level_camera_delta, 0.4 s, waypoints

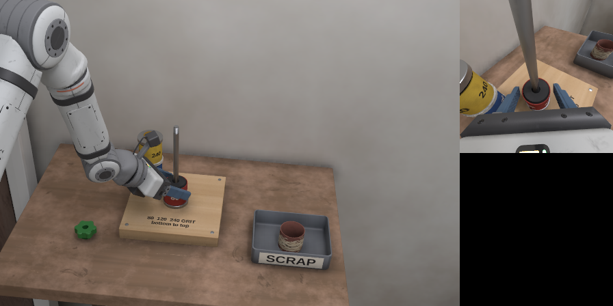R -75 838 1035, 64 61 46, 58 0 -82, 69. Camera 1695, 3 58 81, 100 -6 0

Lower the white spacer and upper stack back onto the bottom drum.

R490498494500501500511
